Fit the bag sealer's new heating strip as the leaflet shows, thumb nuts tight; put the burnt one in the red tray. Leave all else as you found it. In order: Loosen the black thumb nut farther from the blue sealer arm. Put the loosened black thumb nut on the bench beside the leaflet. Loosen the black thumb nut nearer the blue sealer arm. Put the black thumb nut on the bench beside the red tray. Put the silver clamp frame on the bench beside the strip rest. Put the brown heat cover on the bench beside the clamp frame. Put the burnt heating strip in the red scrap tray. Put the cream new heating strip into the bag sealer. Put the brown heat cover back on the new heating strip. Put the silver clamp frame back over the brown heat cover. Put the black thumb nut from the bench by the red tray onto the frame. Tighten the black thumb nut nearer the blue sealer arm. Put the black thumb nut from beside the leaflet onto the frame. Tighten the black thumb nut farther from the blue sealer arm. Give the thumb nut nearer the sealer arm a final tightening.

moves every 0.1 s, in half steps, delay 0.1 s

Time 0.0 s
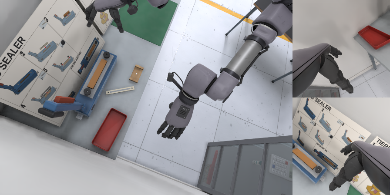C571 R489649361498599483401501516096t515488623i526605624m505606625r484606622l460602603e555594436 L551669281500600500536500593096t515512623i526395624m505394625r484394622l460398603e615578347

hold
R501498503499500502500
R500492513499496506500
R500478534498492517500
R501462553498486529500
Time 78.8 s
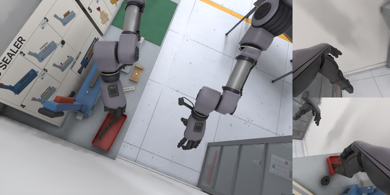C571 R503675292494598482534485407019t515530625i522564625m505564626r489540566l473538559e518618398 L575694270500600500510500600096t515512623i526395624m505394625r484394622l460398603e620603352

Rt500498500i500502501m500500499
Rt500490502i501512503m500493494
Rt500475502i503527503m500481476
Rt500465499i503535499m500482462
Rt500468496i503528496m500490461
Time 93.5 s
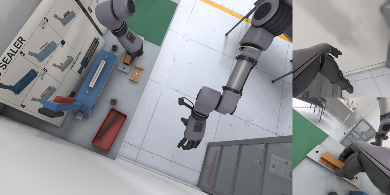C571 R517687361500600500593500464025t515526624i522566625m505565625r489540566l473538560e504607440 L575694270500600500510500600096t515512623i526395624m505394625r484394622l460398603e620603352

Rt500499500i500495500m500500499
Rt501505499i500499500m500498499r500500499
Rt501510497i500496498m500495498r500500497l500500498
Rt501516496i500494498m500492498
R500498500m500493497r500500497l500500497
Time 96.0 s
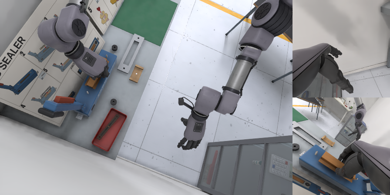C571 R483671326500600500594500466019t515528624i522562625m505562625r488542556l472539551e485603404 L575694270500600500510500600096t515512623i526395624m505394625r484394622l460398603e620603352

R500504500
R500504500
R500504500
R500504500
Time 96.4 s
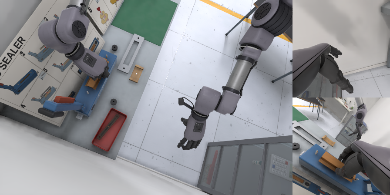C571 R483672326500600500594500467019t515528624i522562625m505562625r488542556l472539551e486603404 L575694270500600500510500600096t515512623i526395624m505394625r484394622l460398603e620603352

hold
hold
hold
R500504500
R500508500
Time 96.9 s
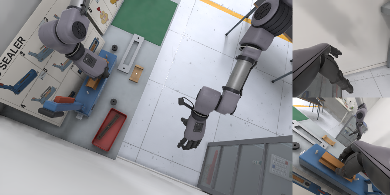C571 R483672326500600500594500467019t515528624i522562625m505562625r488542556l472539551e486603403 L575694270500600500510500600096t515512623i526395624m505394625r484394622l460398603e620603352

R500512500
R500510500
R500508500
R500506500
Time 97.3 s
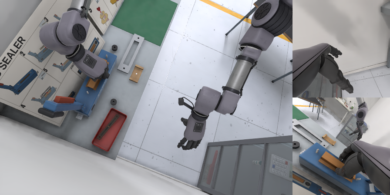C571 R483674326500600500594500467019t515528624i522562625m505562625r488542556l472539551e487604403 L575694270500600500510500600096t515512623i526395624m505394625r484394622l460398603e620603352

R500506500
R500504500t501511497i500495498m500495498l500501499
Rt500504499i500498499m500498499l500501500
Rt500499500i500501500m500501500l500499500
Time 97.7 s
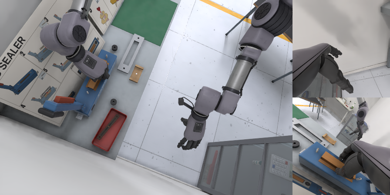C571 R483675326500600500594500467020t515527624i522563625m505563625r488542556l472540551e487604402 L575694270500600500510500600096t515512623i526395624m505394625r484394622l460398603e620603352

Rl500499501
Rt500499500i500501500m500501500
Rt500499500i500501500m500501500
Rt500497500i500504500m500503500
Rt500494500i501509500m500509500r500499503l500499502
Rt500495500i501510500m500510500r500499505l500499504
Rt500498500i501509500m500510500r500498506l500499505
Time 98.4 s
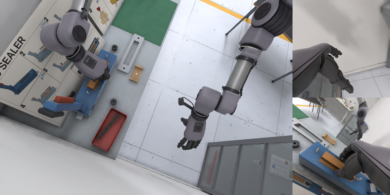C571 R483675326500600500594500467028t515523624i522566625m505566625r488542557l473539552e487605402 L575694270500600500510500600096t515512623i526395624m505394625r484394622l460398603e620603352

Rt500501500i500502500m500504500r500499506l500499505
Ri500498500m500499500r500499505
R500498500m500497500l500500502
R500496500m500497500l500500501
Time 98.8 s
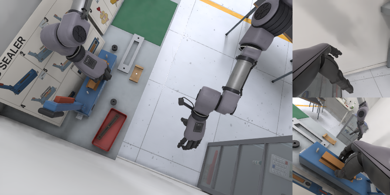C571 R483676326500600500594500467036t515522624i523572625m505574625r489540565l473538558e487605402 L575694270500600500510500600096t515512623i526395624m505394625r484394622l460398603e620603352

R500492500t500498500i500501500m500501500l500500501
R500484500m500501500
R500478500i500502500m500502500
R500474500t500495500i500505500m500505500
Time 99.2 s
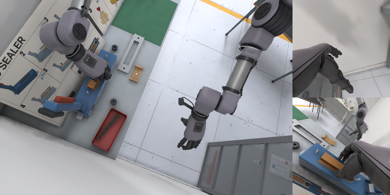C571 R483674326500600500594500467037t515521624i523572625m505573625r489540566l473538559e486604403 L575694270500600500510500600096t515512623i526395624m505394625r484394622l460398603e620603352

R500472500t500493500i501507500m500507500
R500480500
R500492500
hold
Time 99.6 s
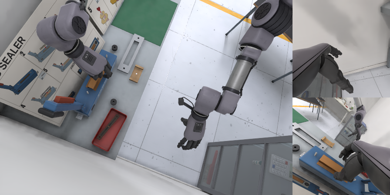C571 R483669326500600500594500467050t515514624i523579625m505580625r489540566l473538559e484602405 L575694270500600500510500600096t515512623i526395624m505394625r484394622l460398603e620603352

hold
R510484512496500503500t500499500i500501500m500501500
R523470528488502505500t500495500i500505500m500504500
R546472559476502512500t500494500i501506500m500506500
R569486582463502514500
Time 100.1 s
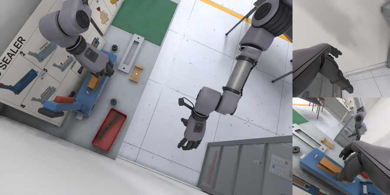C571 R485666328498600497594501466054t515512624i524581625m505581625r489540566l473538559e481600411 L575694270500600500510500600096t515512623i526395624m505394625r484394622l460398603e620603352

R585500595461500513500m500502500
R589508597467500512500
R588518595478502507500
R585532591490502502500
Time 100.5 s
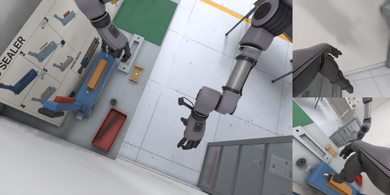C571 R500664344487595473594503465063t514508624i524586625m505586625r489540566l473538559e479590439 L575694270500600500510500600096t515512623i526395624m505394625r484394622l460398603e620603352

R575552581
R562566570498500499500
R543566548
R521556525
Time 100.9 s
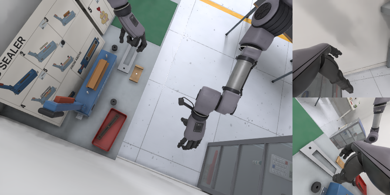C571 R515672359486594469593502464063t514508624i524586625m505586625r489540566l473538559e500595456 L575694270500600500510500600096t515512623i526395624m505394625r484394622l460398603e620603352

R506532506
R502514501
R500502500
hold
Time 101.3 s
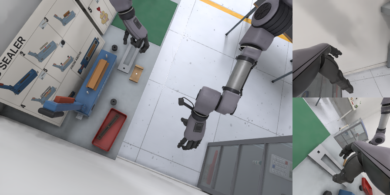C571 R519681364486594468593501464063t514508624i524586625m505586625r489540566l473538559e508598457 L575694270500600500510500600096t515512623i526395624m505394625r484394622l460398603e620603352

hold
hold
R498502492514502494500
R493506483527502487500
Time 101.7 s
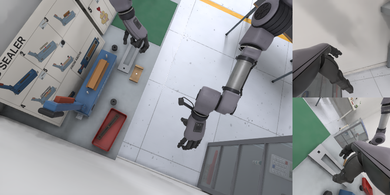C571 R519682364487594469593501464063t514508624i524586625m505586625r489540566l473538559e508598457 L575694270500600500510500600096t515512623i526395624m505394625r484394622l460398603e620603352

R488516476541500483500
R489528478546500482500t500502500i500497500m500498500
R494534486534500487500t500505500i499494500m500495500
R500534496515500492500
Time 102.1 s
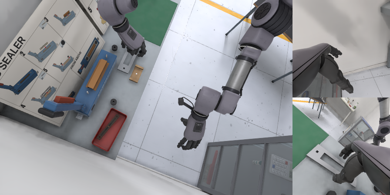C571 R517685361497600493593500464063t515508624i524585625m505585625r489540566l473538559e504605444 L575694270500600500510500600096t515512623i526395624m505394625r484394622l460398603e620603352

R501524503t500505500i499494500m500495500
Rt500504500i500495500m500495500
Rt500504500m500495500
Rt500504500i500501500m500495500
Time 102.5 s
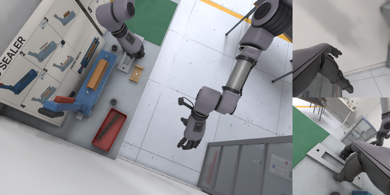C571 R517690361500600500593500464052t515512624i523578625m505579625r489540566l473538559e506608439 L575694270500600500510500600096t515512623i526395624m505394625r484394622l460398603e620603352

Rt500501500i500501500m500501500
Rt501509499i500496500m500497499r500500499l500500499
Rt501517498i499492500m500493499r500500497l500500497
Rt501523497i499489499m500490498
R500496500r500500497
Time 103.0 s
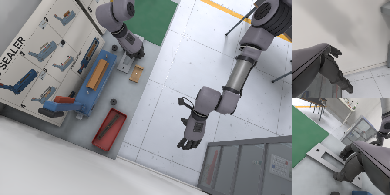C571 R517690361500600500593500464048t515514624i523577625m505577625r489540564l473538558e506608439 L575694270500600500510500600096t515512623i526395624m505394625r484394622l460398603e620603352

R498474499t502523496i499488498m500488497r500500497l500500498
R495444493l500500498
R478412477r500500497l500500498
R462396461r500501497l500500498
